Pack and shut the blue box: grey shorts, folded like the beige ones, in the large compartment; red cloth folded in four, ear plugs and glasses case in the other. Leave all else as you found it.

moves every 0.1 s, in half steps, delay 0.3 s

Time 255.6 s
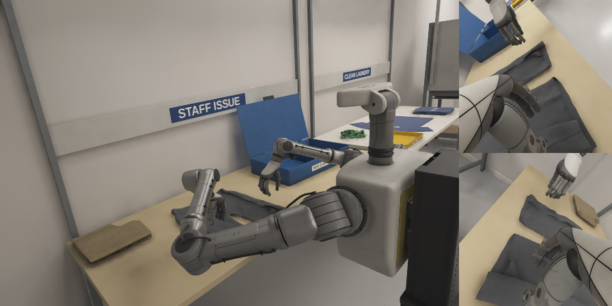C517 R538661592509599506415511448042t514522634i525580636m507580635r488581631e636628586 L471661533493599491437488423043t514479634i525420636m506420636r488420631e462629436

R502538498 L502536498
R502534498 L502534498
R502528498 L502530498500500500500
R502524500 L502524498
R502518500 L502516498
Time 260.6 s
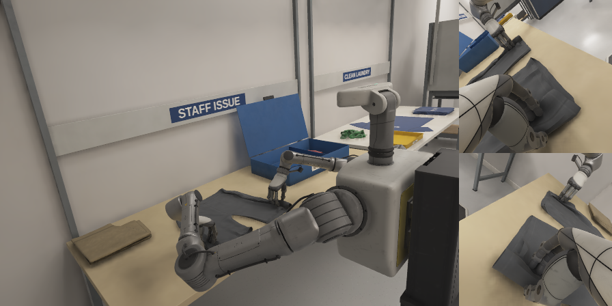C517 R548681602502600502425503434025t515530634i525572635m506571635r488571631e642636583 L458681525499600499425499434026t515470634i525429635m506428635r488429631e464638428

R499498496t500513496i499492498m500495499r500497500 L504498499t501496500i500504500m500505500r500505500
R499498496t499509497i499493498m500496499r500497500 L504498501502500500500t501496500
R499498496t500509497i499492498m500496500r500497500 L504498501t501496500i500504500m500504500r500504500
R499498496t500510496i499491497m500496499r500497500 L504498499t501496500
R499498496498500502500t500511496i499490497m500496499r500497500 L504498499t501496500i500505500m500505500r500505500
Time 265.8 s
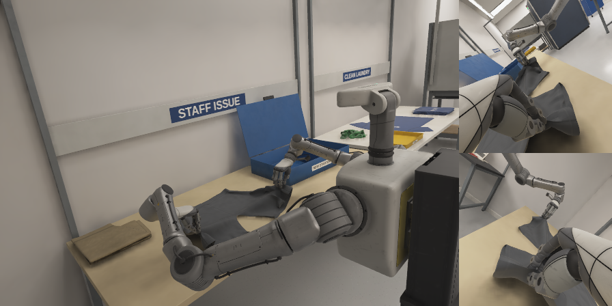C517 R553662610478595480428470437000t518548632i525562635m507560635r489556632e646634584 L450662520523595520428530437000t518454634i525447635m506447636r488449632e462635423

R513528502497500505500t501517492 L493528485504500497500t503474488
R513530502496500503500t501517492e497508496 L496528487503500495500t503474488
R513528502496500503500t501517492 L496528487503500495500t503474488e504508501
R514528502496500503500t501517492 L496530489504500497500t503474488
R513530502497500505500t501517492 L496530489504500497500t503474488
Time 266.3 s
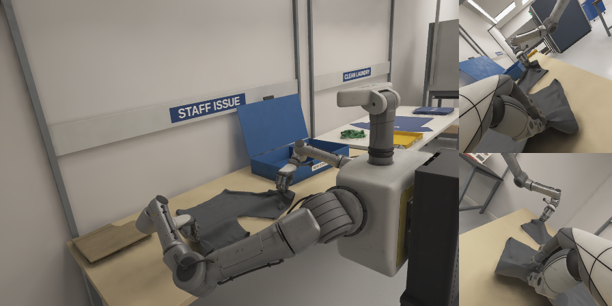C517 R556671612473593477430464438000t518548632i525562635m507560635r489556632e648638582 L447670516527594523430535438000t518454634i525447635m506447636r488449632e464639421

R511528502t501517492 L498528490504500497500t503474488
R508522501498500502500t501517492 L498522490502500498500t503474488
R506512499t501517492 L501512494t503474488
Rt501517492 Lt503474488
Rt501517492 L502498498t503474488
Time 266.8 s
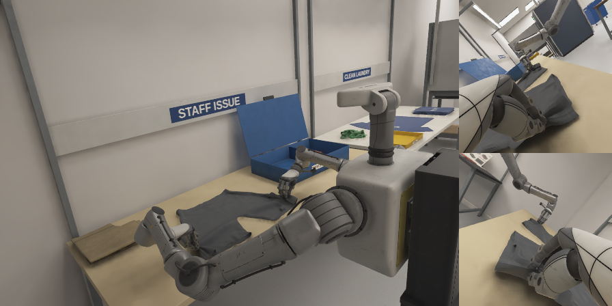C517 R559679613470592474431460439000t518548632i525562635m507560635r489556632e648641580 L446679514530592526431540440000t518454634i525447635m506447636r488449632e465642421

Rt501517492 Lt503474488
Rt501517492 Lt503474488
Rt501513495i498487496m499495498 Lt503477490i496514494m500508496r500499500
R502498498502500498500t500510496i499489496 Lt501488495i498506497m500502497r500496500
R502496498504500497500t500508497i499490497m500496499r500501500 L502496498499500504500t500498499i500499500m500498499r500494500
R502496498505500495500t499502499i499495498m500499499r500504500 L502496500495500507500t499505500i500498498m500493499r500492500
R502496498505500495500t498493502i499501500m500503500r500508500 L502496498493498507500t500502500i500495501m500497500r500497500
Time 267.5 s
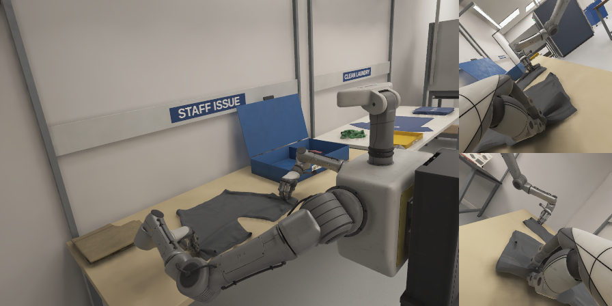C517 R559681613470591473431460440000t518547632i525562636m506560635r489556632e648642580 L446681514531591526431540440000t518454634i525447635m506447636r488448632e465643421

R502494498505500495500t498488502i500505500m500506500r500508499 L502494498495498507500t499504500i500494500m500495500r500496500
R502492498507502493500t498490502i500504500m500504501r500505500 L502494498495500507500t500501500m500499500r500498500
R502492498507502493500t499492501i500506500m500505500r500506500 L502494498495500507500t499504500i500495500m500496500r500495500
R502492500505500493500t500498500i500502500m500501500r500503500 L502492498495500507500t500502500i500497500m500499500r500498500
R502492500505500493500t499496500i500504500m500504500r500505500 L502492498495500507500t499505500i500495500m500496500r500495500
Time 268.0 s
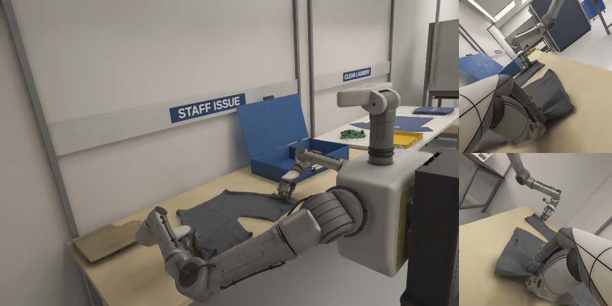C517 R560680613474594477430465438005t517541634i525562635m506563635r489563631e648641580 L446680513526594523430535438000t517458634i525442636m506441636r488441632e465642420

R504482499507504493500t500498500i500502500m500502500r500502500 L500480498493496507500t500502500i500498500m500499500r500498500
R506464499509508492500t499495500i500505500m500505500r500505500 L499464494491492508500t499504500i500495500m500496500r500495500
R508446499508510490500t500498500i500502500m500502500r500502500 L499444492492490510500t500501500i500498500m500498500r500499500
R510434498508510490500t499495500i500504500m500505500r500504500 L500434490492490510500t499504500i500495500m500495499r500496500
R508430497507516491500i500504500m500504500r500504500 L503430491493484507500t499507500i500493500m500493500r500494500
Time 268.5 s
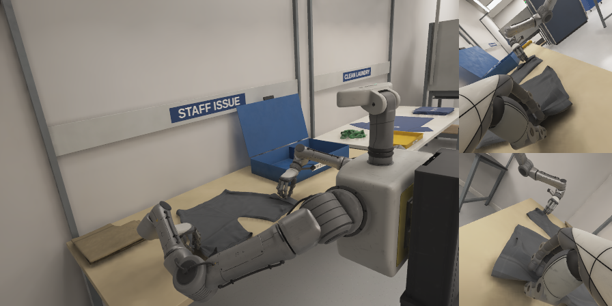C517 R560677613480597483426474438020t516532634i525569635m506569635r489569631e650638581 L445677513519597517429526435011t516463634i525436635m506436636r488435632e464640419

R505434493503526493500r500503500 L505434493494474503500t499508500i500492500m500492500r500492500e489468469
R504438489499532494500 L509438492494468501500t500501500i500499500m501500500r500499500
R506438487499534496500t500499500r500501500e537470502 L513440492494466501500t500501500i500499500m500499500r500499500
R507438483499534496500 L517440491496466501500t500503500i500498500m500498500r500498500
R508440478499534496500 L518438489496466501500r500496500
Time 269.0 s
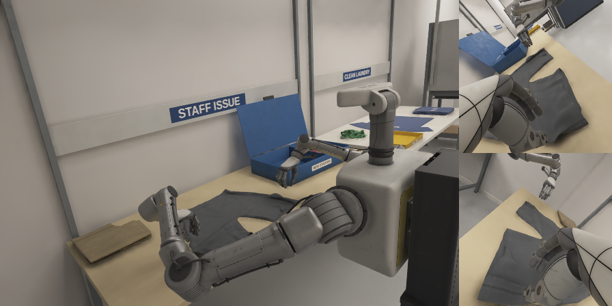C517 R562661613487599491415484450031t515527634i525575635m506575635r488575631e657631583 L445661511511599512439516422028t515471635i525427635m506427636r488427632e461632412

R508440476499534496500t500499500m500501500 L520438488496466501500t500502500i500499500m500499500r500498500
R505438473501534496500 L524440488496466501500t500501500i500499500m500499500r500499500
R507438468501534496500 L528440487496466501500i500499500
R506438466499534496500 L532438486496466501500
R508438462499534496500i500501500r500501500 L534438486496466499500t500501500i500499500m500499500r500499500
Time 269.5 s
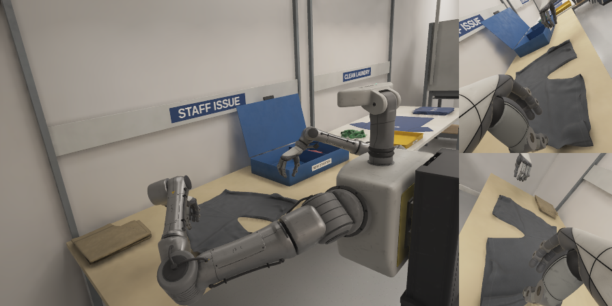C517 R564645608489599495403488480033t515526634i525575635m507575635r488576631e668622583 L449645509506599510467511406032t515474634i525426635m507426635r488425632e459624402

R507438460499534496500 L536438484496466499500
R509438456499534494500 L540438483496464501500
R508438454499534494500 L544438484494464501500
R508438450499536494500t500499500m500501500 L546438484494466501500
R505438448499536496500 L548436484494466501500
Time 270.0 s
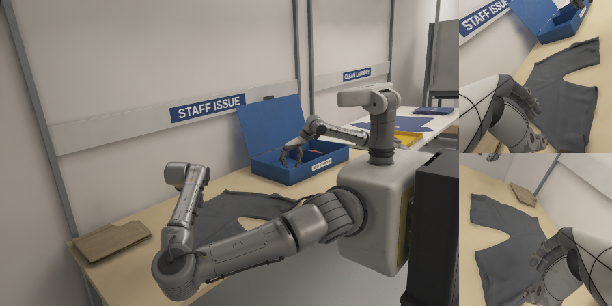C517 R565630600492600498401492508033t515526634i525576635m507576635r488577631e675612583 L457630505503600507495508400034t514474634i525424635m507424636r488424632e458614395

R507436444501534496500 L550436481496466499500
R506436440499534494500 L554436483496466499500
R505442444499530494500i500501500 L552444483494470501500t500501500i500499500m500499500r500499500
R504454455499522496500 L543456489496476501500
R503470471500514498500 L527470493498486498500
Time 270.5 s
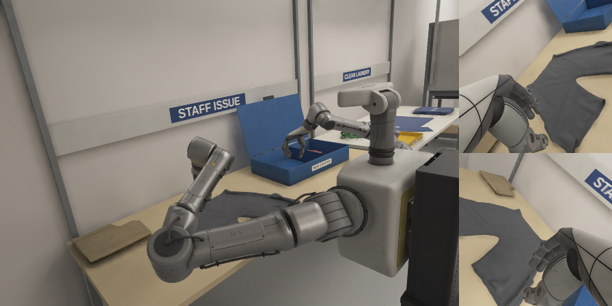C517 R567612586497600501410497543035t514525634i525576635m507577635r488577631e673601584 L470612501500600503530503405034t514474634i525424635m507424636r488423632e457602397

R502488486 L513486496
L504496497498500500500
hold
hold
B502503500
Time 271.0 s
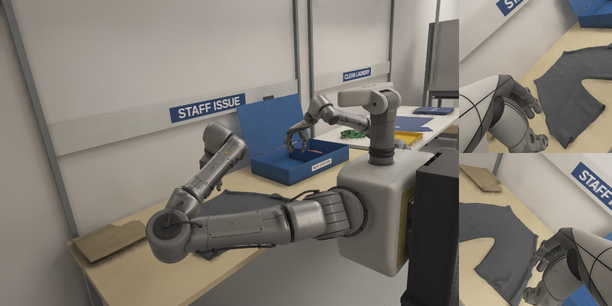C517 R568604578500600500417499556035t514525634i525577635m507577635r488577631e667593586 L478604499500600501544501410036t514475634i525423635m507423636r488423632e456594402

B509511500
B520523500
B529534499
B534541499
B537543500
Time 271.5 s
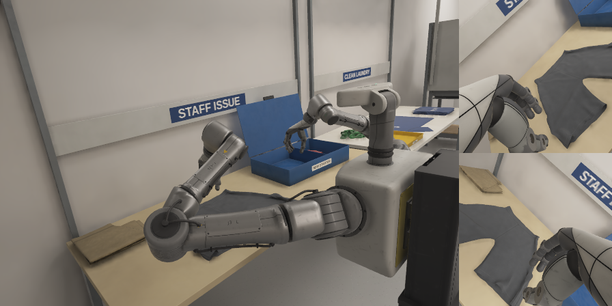C517 R567604578499600500417499555035t514525634i525577635m507577635r488577631e664593586 L476604499499600500544500410036t514475634i525423635m507423636r488423632e454594403

B536542500
B531537499
B523528499
B514517500
hold
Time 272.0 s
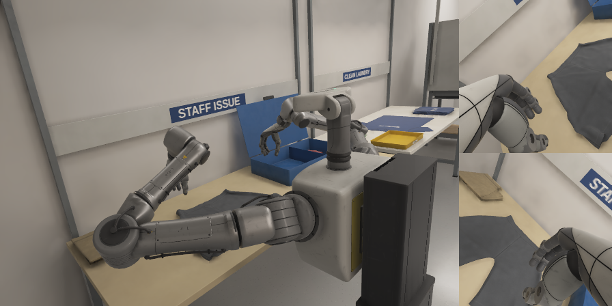C517 R536605577500600500417500556035t514525634i525577635m507577635r488577631e638593586 L445605498500600500544500410036t514475634i525423635m507423636r488423632e427594403

hold
R508498501
hold
hold
hold
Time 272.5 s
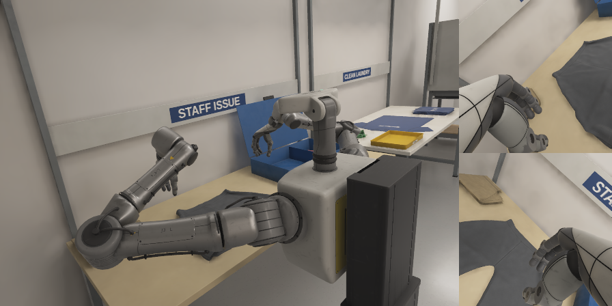C517 R529604577500600500417499556035t514525634i525577635m507577635r488577631e628593585 L439604498500600500544500410036t514475634i525423635m507423636r488423632e416594402

hold
hold
hold
hold
hold
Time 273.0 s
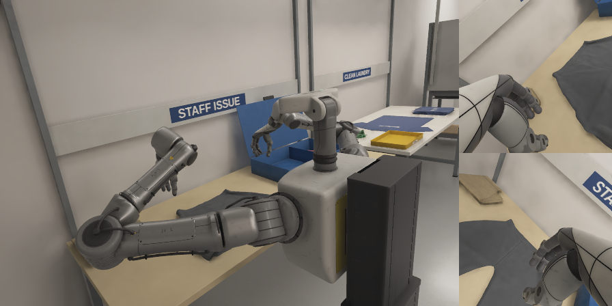C517 R529604577500600500417500556035t514525634i525577635m507577635r488577631e627593585 L438604498500600500544500410036t514475634i525423635m507423636r488423632e416594402

R502490498e496494501 L502490498e499494504
R502474498e496478501 L502474498e498478502
R502462498e498466500 L502462498e498466502
R504464497e498466500 L502464498e500466502
R502474498e496478501 L502474498e498478502
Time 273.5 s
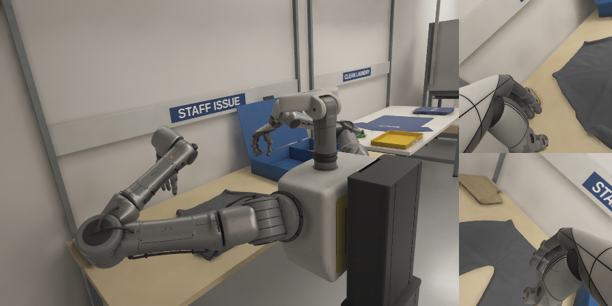C517 R529603577500600500417500556035t514525634i525577635m507577635r488577631e628593585 L438603498500600500544500410036t514475634i525423635m507423636r488423632e416593402

hold
hold
hold
hold
hold
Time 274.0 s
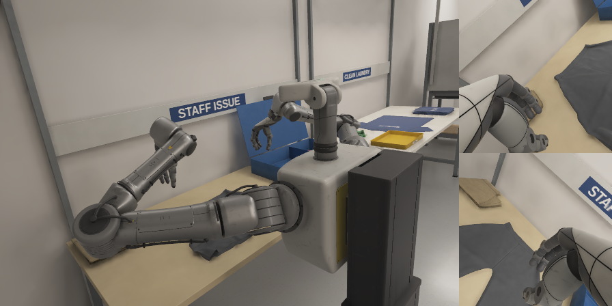C517 R529597577500600500417500556035t514525634i525577635m507577635r488577631e628585585 L438597498500600500544500410036t514475634i525423635m507423636r488423632e416586402

R489512496 L501514508
R473530495500502500500 L501532518500498500500
R456552493 L501552528
R445566489500502500500 L501564532500496500500
R444572483500504500500 L507570531
R450570478 L511570529502496500500
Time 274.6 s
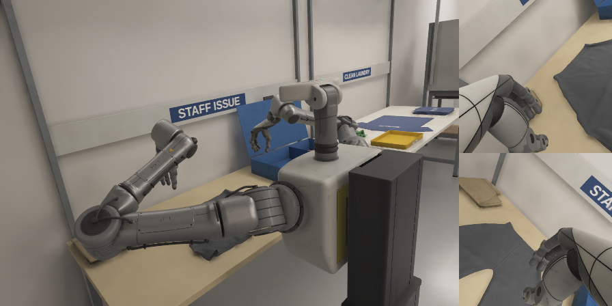C517 R527599576500600500417500556035t514525634i525577635m507577635r488577631e625588586 L438599499500600500544500410036t514475634i525423635m507423636r488423632e416589404

R455570473502502502500 L513570526
R456572471502502502500 L514570524500496502500
R458572469500504500500 L518572519
R462572468 L519572517500496500500
R465572463500504502500 L520572513502496500500
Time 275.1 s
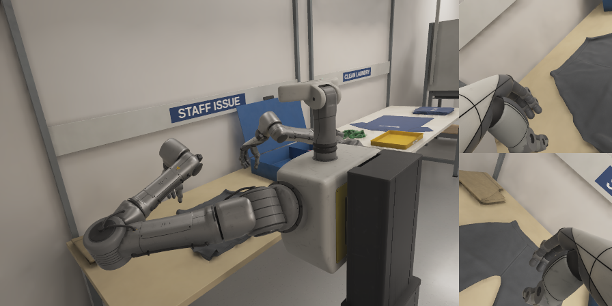C517 R512618572500600500419500558035t514525634i525577635m507577635r488577631e610601589 L439619509500600500547500412036t514475634i525423635m507423636r488423632e416601411

R470572456503504504500 L526570510504496501500
R475572449503504504500 L531572505
R480572445503504504500 L533572500502496502500
R486572444 L534572496502496502500
R490572443500504502500 L537572492502496502500
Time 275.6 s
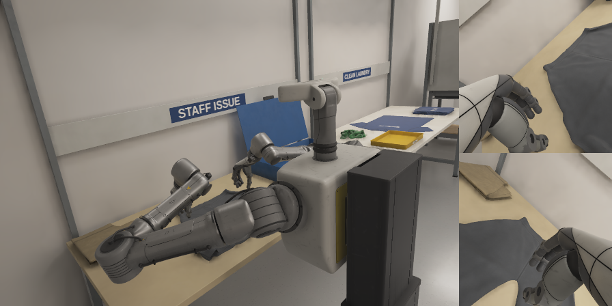C517 R503636565500600500421500561035t514525634i525577635m507577635r488577631e598616586 L444636513500600500550500413036t514475634i525423635m507423636r488423632e418615415

R496572444503504504500 L539572489502496502500
R505572446503504504500e489556473 L538572487505496503500
R513570445503502504500 L541570481505498503500
R517568446503502504500 L542566474505498503500e527550479
R519554454 L536554475
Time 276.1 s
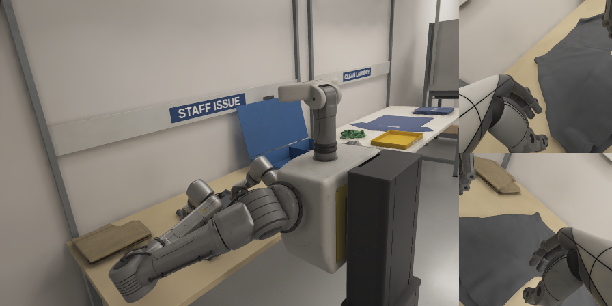C517 R498656550498600502423497564035t514525634i525577635m507577635r488577631e590633579 L452656513499600502553503415036t514475634i525423635m507423636r488423632e424631415

R517538467 L529540481
R511520482500500502500 L516522489500500500500
hold
R502500500500500500500
hold
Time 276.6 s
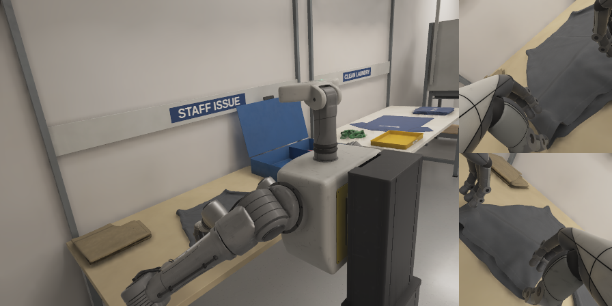C517 R501672537495600504424493565035t514525634i525577635m507577635r488577631e591645573 L462673508496600506554507416036t514475634i525423635m507423636r488423632e431644411

hold
hold
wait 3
R502506500 L502504500
R502512500 L502512500
R502520500 L502520500
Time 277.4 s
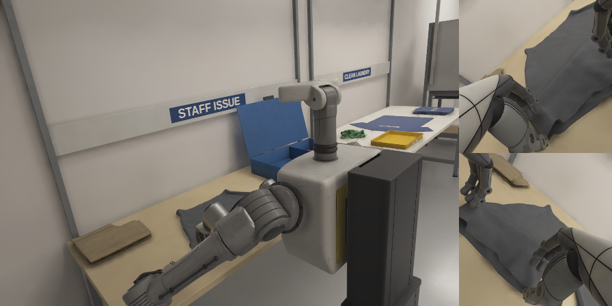C517 R502674536495600505424493565035t514525634i525577635m507577635r488577631e591646572 L463674507496600506554507416036t514475634i525423635m507423636r488423632e431644410

R502526498 L502526498
R504530497 L502528498
R504528497e508504497 L502526500
R502522498 L502522500
R502514498 L502516500
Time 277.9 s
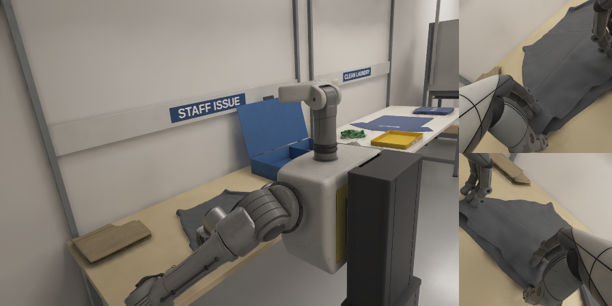C517 R502679536495600505424493565035t514525634i525577635m507577635r488577631e593648571 L463679507496600505554506416036t514475634i525423635m507423636r488423632e432646409

R502508500 L504510497
hold
Rt500499500 L502504500
hold
Rt500501500i500498500m500498500r500498500 Lt500499500i500502500m500502500r500502500
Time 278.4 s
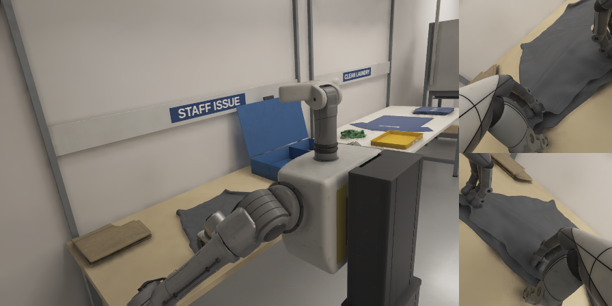C517 R502683536495600505424493565035t514526634i525577635m507577635r488577631e594649570 L463683507496600506554507416035t515474634i525423635m507423636r488422632e434648407

Rt500503500m500499500r500496500 Lt500496499m500502499r500506500
R500504500t501510498i499495499m500497499r500495500 L500504502t501490498i499505499m500503499r500506500
Rt502519496i499491498m500495499r500496500 Lt502481496i499510498m500505499r500505500
R498504502t502520495i499490497m500495498r500497500 L498502502t502474492i499514496m500507498
Rt501519494i499488497m500493498r500497500 Lt502479492i499513496m500507498r500503500
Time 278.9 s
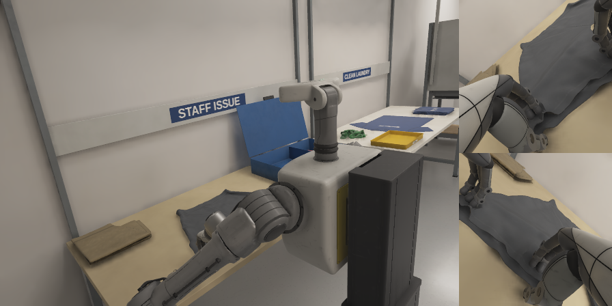C517 R502683536495600504424493565033t515526634i525575635m507575635r488574631e594649570 L463683507496600505554506416032t515473634i525425635m507425635r488426632e434648407

R500498500t501515494i499490497m500493498r500497500 Lt500486494i499509497m500507498r500504500
R500498500t500511496i500492498m500494499r500496500 L502498500t499491497i499507498r500504500
Rt499509497i500492498m500496500r500496500 L500498502t499491497i499508498m500504500r500503500
R500500500t499509497m500497500 Lt500490497i499509498m500503500r500503500
R500500502t500510496i499490497m500496500r500496500 L500500502t500489496i499511497m499504500r500504500
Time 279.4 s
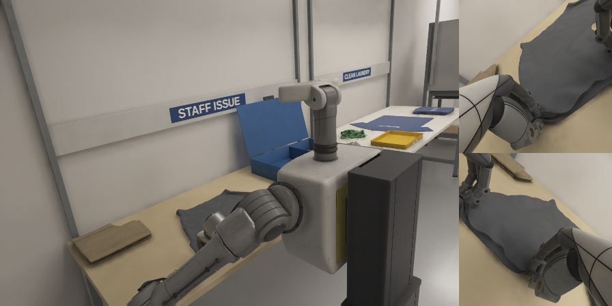C517 R502684537495600505424493565000t519549628i524563632m507566632r488569631e594649570 L462684508496600506554507416000t519452628i524436633m507434633r488432632e434649407

Rt500511496i498489497m500496500 Lt500488495i499512496m499504499
R500498500t500512495m500496499r500497500 L500500500t500487495i499513496m500505499r500503500
R498498500t500513495i498488496m500496499r500497500 L498500500t500487495r500503499
R498500502t500514494m499496499r500497500 L498500502t500486494m500505499
Rt500514494i499487496 Lt501485493i498514495r500503500
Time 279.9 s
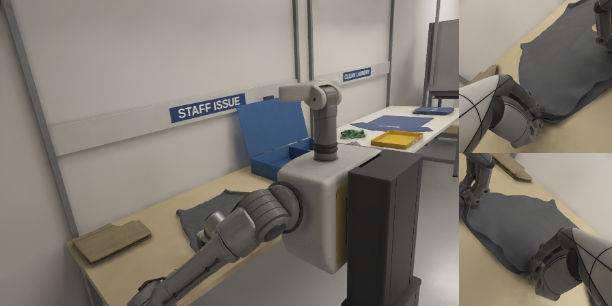C517 R501684537495600505424493565000t519550629i524562634m507561633r489563631e594649570 L462684508496600506554507416000t519451630i524436634m506437633r488437632e434648408

R500500500t501514494m500496499r500498500 Lt501485493m500505498
R500500500t501515493 L500500500t501485493m500505498
Rt501516493i498487495m500495499r500498500 L498502502t501484493i499514495
R500500500t501516493i498486495 Lt501484493
Rt501516493 Lt501484493i499515495m500505498
R500502500t501517492m500495497r500498500 Lt501484493r500501500
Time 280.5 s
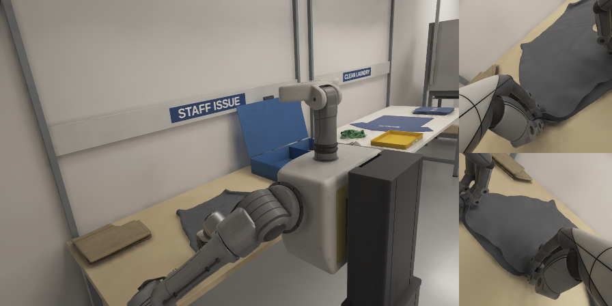C517 R501684537494600505424493565000t519550630i525561634m506560633r489559631e594649570 L462684509496600506554507416000t519452630i524437635m507439634r488440632e434648408

Rt501517492i497485494m500494497 Lt501483493m500506498
Rt501517492 Lt501483493i497515494
Rt501517492 Lt501483492
Rt501517492 Lt501482492m499507497r500501500
Rt501518492 Lt501482492
Rt501518492 L502502498t501482492i498516494
Rt501518492 Lt501482492
Rt501518492i496485494r500499500 Lt501482492
Rt501518491m500493497 Lt501482492r500501500
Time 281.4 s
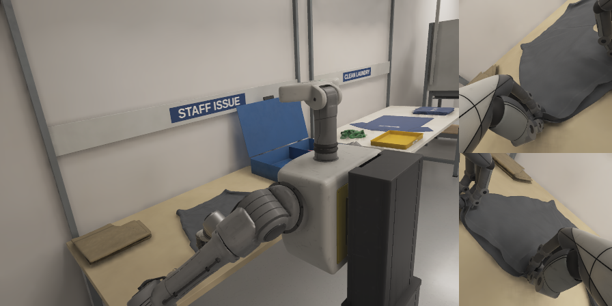C517 R500684538494600505424493565000t519550631i526560635m506559634r489556631e594649570 L462683509496600506554507416000t518451631i525437635m506439634r488442632e434648408

Rt501518491 Lt501482491
Rt501518491i497484493r500499500 Lt501482491
Rt501518491 Lt501482491
Rt501518491m499493497 Lt501482491
Rt501518491 Lt501482491
Rt501518491 Lt501482491
Rt501518491 Lt501482492
Rt501518491 Lt501482492
R500494500t501518491 L500494500t501482491
R499482504500500498500t501518491 L496484503t501482491
R493468509t501518491 L493468507498500498500t501482491m500508497e485478517
R488456512498500498500t501518491 L490456512t501482491e480470526
R486454515497500496500t501518491 L489452516498500498500t501482491e480470528
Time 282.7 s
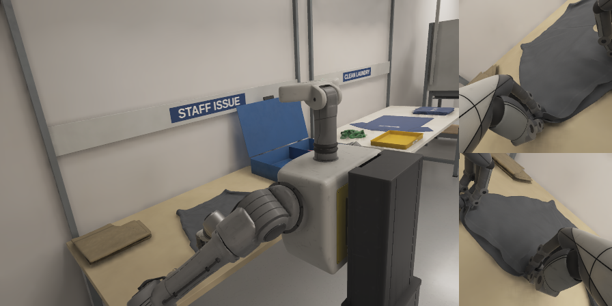C517 R500683538494600505424493565000t519551631i527560635m506558634r489554631e594649570 L462683509496600506554507416000t518451631i525437636m506439634r488442632e434648408

R485454517497500496500t501518491 L487454517498500498500t501482492e482470527
R485456519t501518491 L485454517498500498500t501482492
R483458519498500498500t501518491 L485458517496500499500t501481492r500501500
R481460521497500496500t501518491 L483458519496500499500t501481491i497517493
R478458524497500496500t501518491 L481458521498500498500t501481491
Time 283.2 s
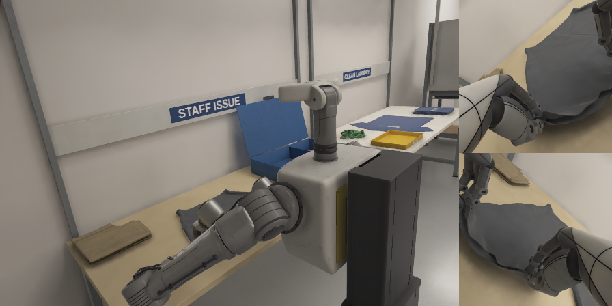C517 R497673541497600503424496565000t519551631i527560635m506558634r489554631e589643574 L459673512498600504555504416000t518451631i525437636m506439635r488443632e429642414

R476460526t501518491 L478460524498500498500t501481491
R476462528498500498500t501518491e482462515 L476462526496500499500t501481491
R475464531497500496500t501518491 L476464526496500499500t501481491
R475468531t501518491 L476466526498500498500t501481491
R473472529498500498500t501518491 L476472526498500498500t501481491
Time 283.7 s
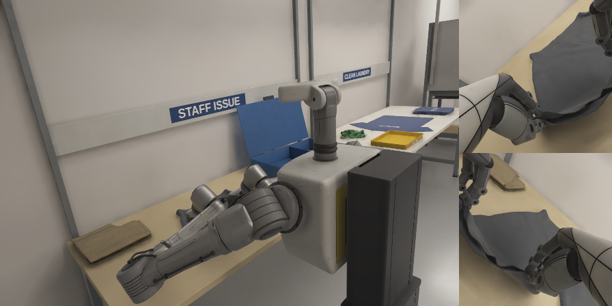C517 R491663547499600500424499565000t519551631i527560635m506558634r489554631e584635577 L453663518500600501555501416000t519451631i525437636m506439635r488444632e425634420

R473476529498500498500t501518491 L475476529498500498500t501481491
R473480531498502498500t501518491 L473478529498498498500t501481491
R471482533498500498500t501518491 L473482529498500498500t501481491
R470482536498500498500t501518491 L473482531t501481491
R468484536500500498500t501518491 L473484533498500500500t501481491
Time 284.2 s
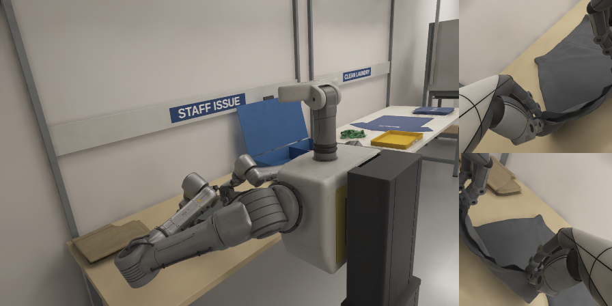C517 R484655555503600498424503565000t519551631i527560635m506558634r489554631e579627580 L446655525502600497554497416000t519451631i525437636m506439635r488444632e423627427

R468486536t501518491 L471484533t501481491
R468486536500500500500t501518491 L471488531498500498500t501481491e498480527
R470490536498500498500t501518491 L471490531t501481491
R470492536t501518491 L471492531500500498500t501481491
R470496536t501518491 L471494533t501481491
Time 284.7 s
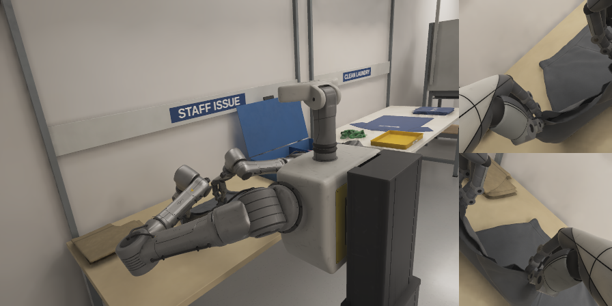C517 R475651565505600496424506565000t519551631i527560635m506558634r489554631e573622580 L438651534503600494555494416000t518451631i525437636m506439635r488444632e422623434

R469500534500500500500t501518491 L471500531498500500500t501481491
R469504534t501518491e477486496 L471504531498500500500t501481491
R470508536500500500500t501518491 L471508531t501481491
R470514536t501518491 L473512531500498500500t501481491
R469518534500500500500t501518491 L473516531t501481491
